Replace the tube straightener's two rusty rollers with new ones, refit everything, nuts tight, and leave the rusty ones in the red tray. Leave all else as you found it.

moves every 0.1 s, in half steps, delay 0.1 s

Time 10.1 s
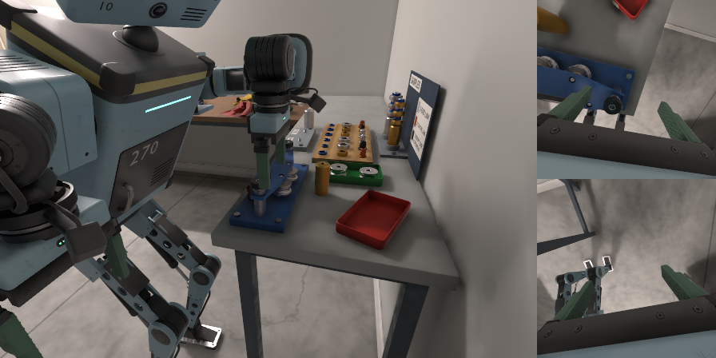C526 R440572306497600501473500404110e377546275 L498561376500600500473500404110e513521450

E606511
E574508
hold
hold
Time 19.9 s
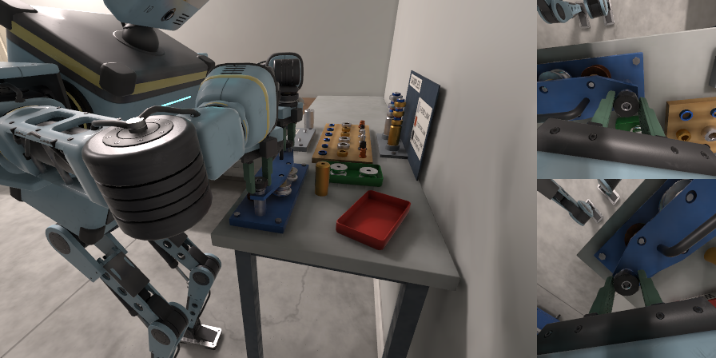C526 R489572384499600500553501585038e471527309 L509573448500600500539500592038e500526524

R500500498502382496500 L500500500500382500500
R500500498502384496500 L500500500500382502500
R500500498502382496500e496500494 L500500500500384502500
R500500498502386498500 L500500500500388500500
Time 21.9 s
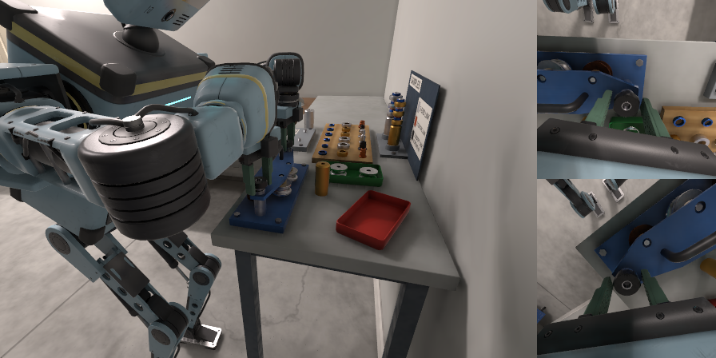C526 R489572383500600500576500565048e470527308 L509572448500600501565500576048e500526524

R500500500500616502500 L500502500498616500500
R500498500500618502500e500492500 L500500500500618500500e500498500
R500500500500616502500 L500500500500618500500
R500500500500616500500 L500500500500616500500
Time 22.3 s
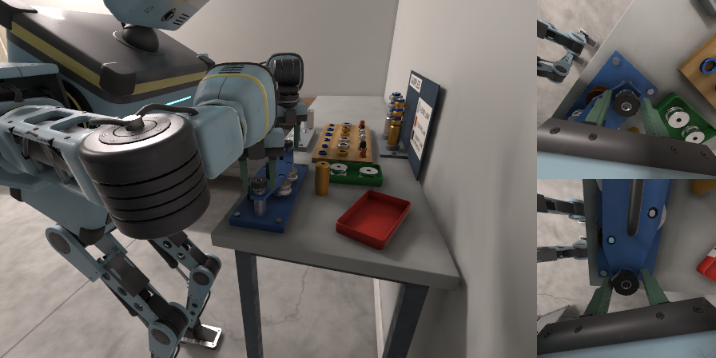C526 R489572383500600500599500483048e470526308 L509573448500600500600500498048e500527524

R500502500500618502500e500496500 L500500500500616500500
R500500500500618502500 L500500500500616500500
R500500500500618502500 L500500500500618500500e500500502
R500500500500616500500 L500500500500618500500
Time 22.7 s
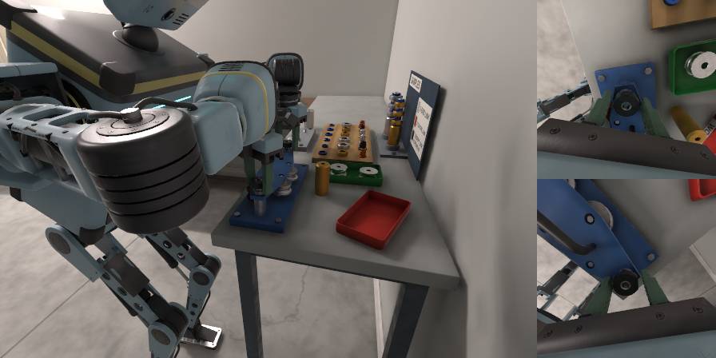C526 R489572383500600500549500413048e470526309 L509573448500600500562500422048e500528524

R500500500502616500500e498492498 L500500500500616500500
R500500500502618502500 L500500500500618500500
R500500500500618502500 L500500500500618500500e500498500
R500500500500616502500 L500500500500616500500
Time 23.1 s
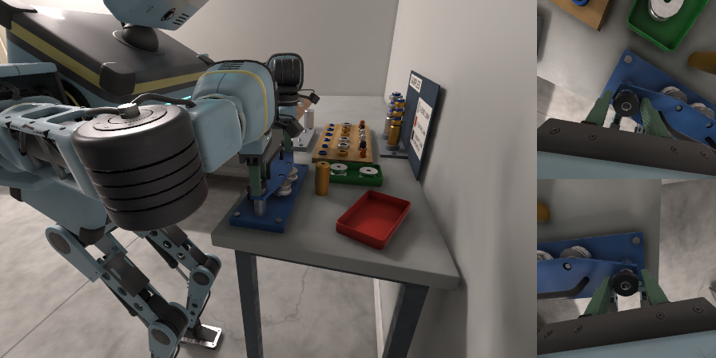C526 R489572383500600500474500403048e470525308 L509573448500600500490500401048e500528524

R500498500500616500500e500492500 L500500500500616500500
R500500500500612500500 L500500500500612500500
R500500502502590502500 L500500500500590500500
R500500500502564502480 L500500500500564500480
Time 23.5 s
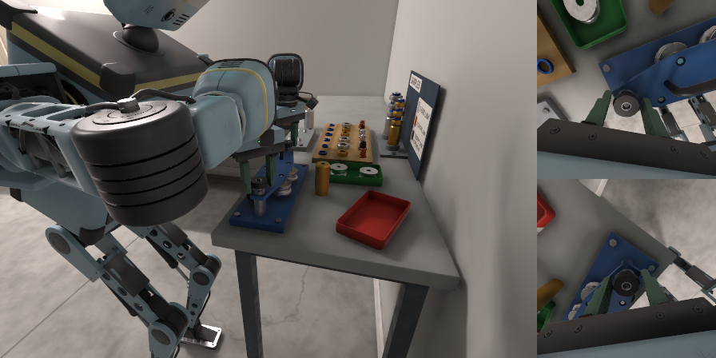C526 R489572383500600500407500464048e470524308 L509573448500600500413500451048e500529524

R500500500500534500500e498492496 L500500500500534500500
hold
hold
R500500500500490500500 L500500500500490500500
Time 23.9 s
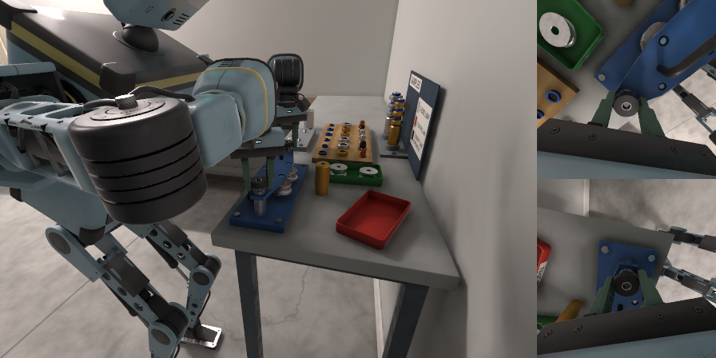C526 R489572383500600500401500486038e470523308 L509573448500600500404500471038e500529524

R500500500500450498500 L500500500500450500500e500492500
R500500500500408498500 L500500500500408500500
R500500500500386498500 L500500500500388500500
R500500500500382496500 L500500500500382500500
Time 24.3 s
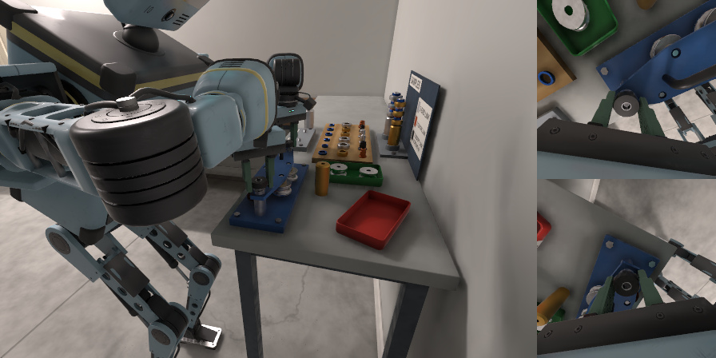C526 R489572383499600500418499442038e470524308 L509573448500600500428500431038e500528524

R500500500500384496500e500502500 L500500500500382500500e500494498
R498500500500384496500 L500500500500382500500
R498500500502382498500 L500500500500382500500
R498500498502382498500 L500500500500384500500e500496498
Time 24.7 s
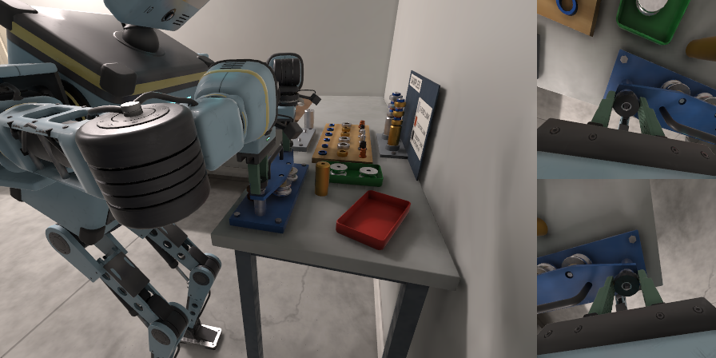C526 R490572384500600499492499400038e471525309 L509573448500600500508500400038e500528524

R498500498502382498500 L500500500500384500500
R498500498500382498500e498500496 L500500500500382500500
R498500498500384498500 L500500500500382500500
R498500496500384498500 L500500500500382500500e500496498
